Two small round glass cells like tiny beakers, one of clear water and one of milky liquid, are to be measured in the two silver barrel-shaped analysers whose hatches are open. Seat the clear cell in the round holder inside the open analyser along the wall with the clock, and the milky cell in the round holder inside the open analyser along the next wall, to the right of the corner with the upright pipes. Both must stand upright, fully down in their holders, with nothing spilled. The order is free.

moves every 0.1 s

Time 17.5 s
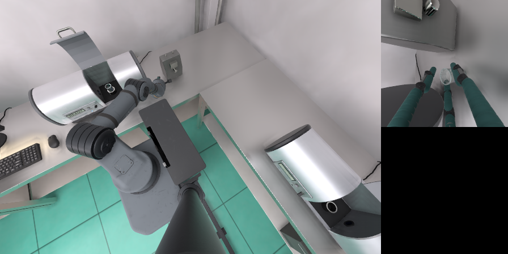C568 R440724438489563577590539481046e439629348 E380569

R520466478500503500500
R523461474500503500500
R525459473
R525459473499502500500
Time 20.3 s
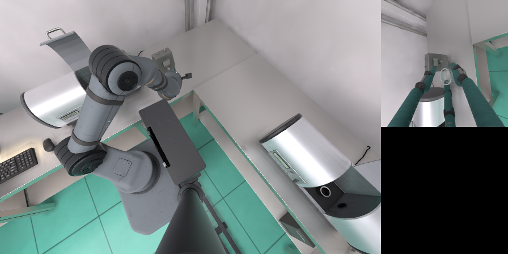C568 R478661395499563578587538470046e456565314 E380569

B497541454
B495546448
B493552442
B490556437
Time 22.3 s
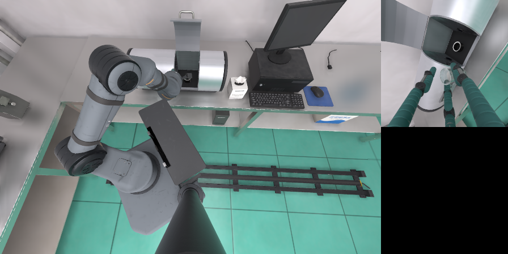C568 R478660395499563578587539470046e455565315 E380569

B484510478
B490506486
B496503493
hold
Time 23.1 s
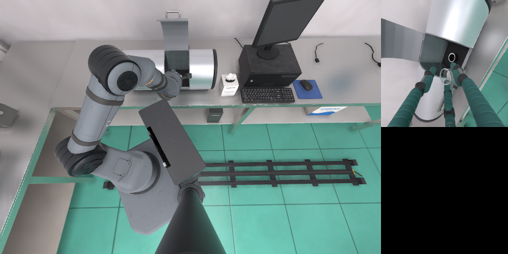C568 R478660395500563578587538469046e455565314 E380569

R500512530
R500518541
R500519543
R500520542
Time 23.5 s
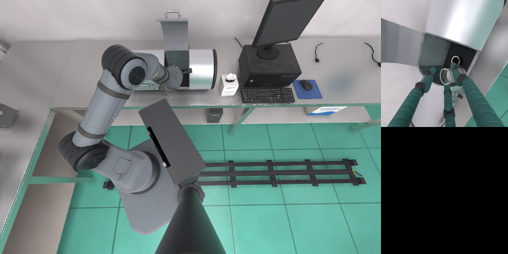C568 R478667410499563577587538470046e456573326 E380569

R500520541501501500500
R500519539
R501517534
R501513527
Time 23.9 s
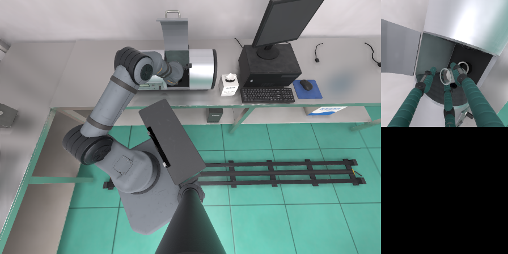C568 R478676427499563577587539469046e457584338 E380569

R500510521
R499505512
hold
hold
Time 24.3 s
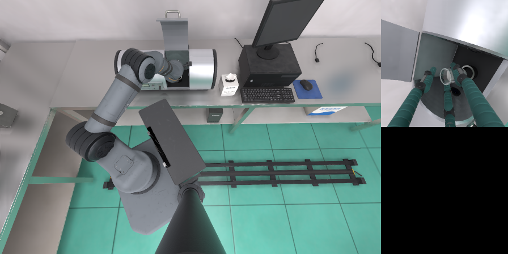C568 R478679433500563578587539469046e457588342 E380569

hold
R501506500
R501513501
R501513501
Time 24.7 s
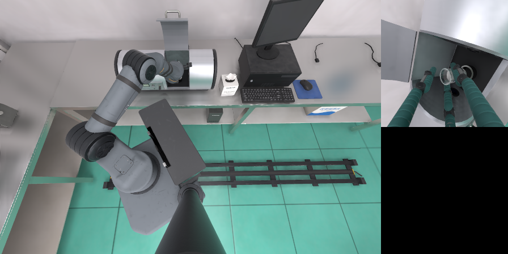C568 R479681433500563578587539469046e457591343 E380569

R500511500
R500509500
R500509499
R500510500
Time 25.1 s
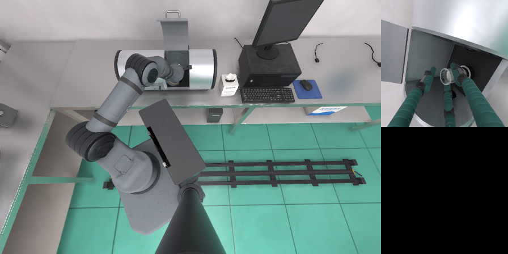C568 R479686433500563578587539469046e458594343 E380569

R500512500
R500514500
R500514500
R500513500
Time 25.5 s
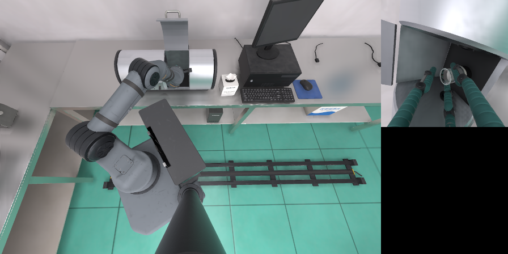C568 R479691433500563578587539469046e458600344 E380569

R500511499
R500506499
hold
R500500500
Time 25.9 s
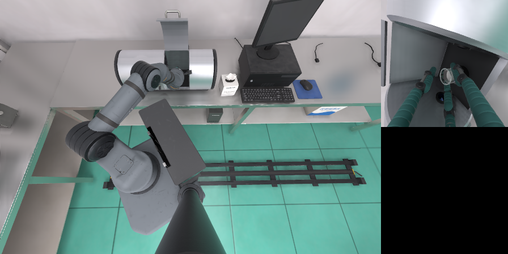C568 R479694433500563578587539469046e458602344 E380569

hold
R500500500500500501518
hold
hold
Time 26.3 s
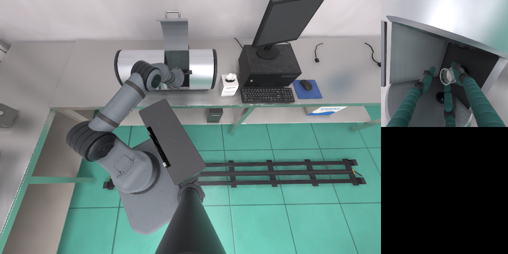C568 R479694433499563578587539469053e459602344 E380569

hold
hold
hold
R500499499
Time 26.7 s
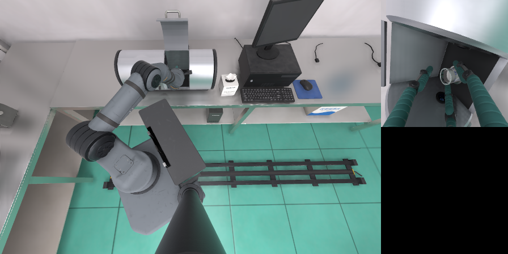C568 R479694433499563578587539469064e459602344 E380569

R500494494
R501487487
R501480480
R500475475
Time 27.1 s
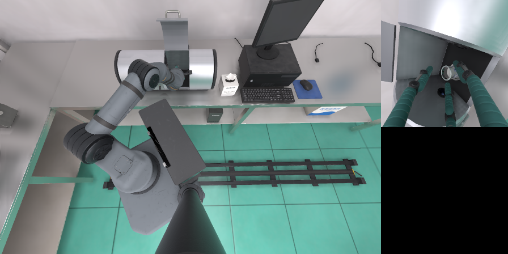C568 R479689428500563578587539469064e458597340 E380569

R500471471
R500469468
R500468467
R500467468500499500500
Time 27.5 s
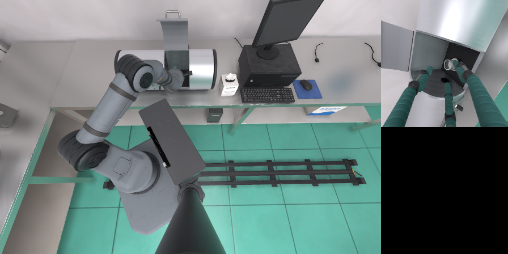C568 R479676415500562578587539469064e457582329 E380569

R500470471
R500475475
R500486485
R500496495
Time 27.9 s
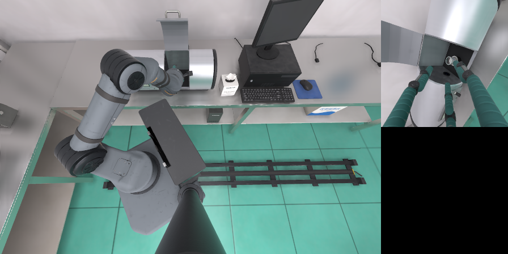C568 R479665404500562578587539470064e456572321 E380569

hold
hold
hold
hold
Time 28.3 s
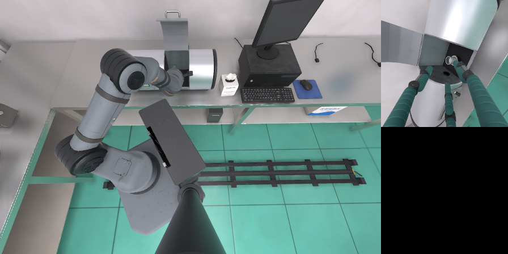C568 R479665404499562578587539470064e456571320 E380569

R499500500
hold
hold
hold
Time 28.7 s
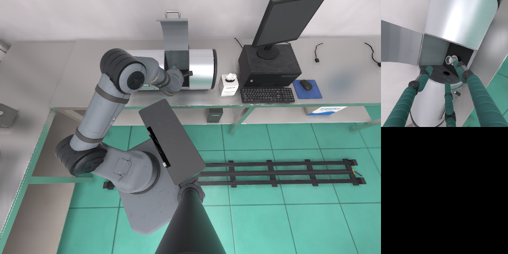C568 R479665404499562578587539470064e456571320 E380569

hold
hold
hold
hold
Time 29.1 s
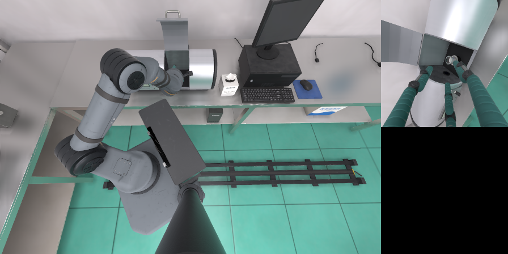C568 R479665404499562578587539470064e456571320 E380569

hold
hold
hold
hold
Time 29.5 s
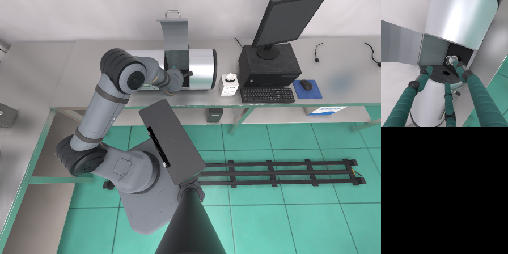C568 R479665404499562578587539470064e456571320 E380569

hold
hold
hold
hold
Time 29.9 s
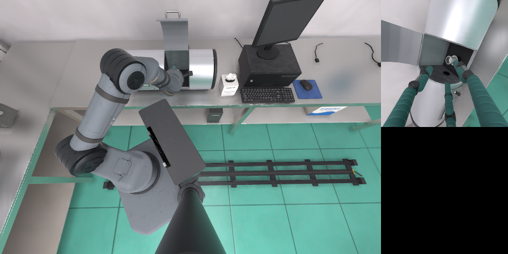C568 R479665404499562578587539470064e456571320 E380569

done
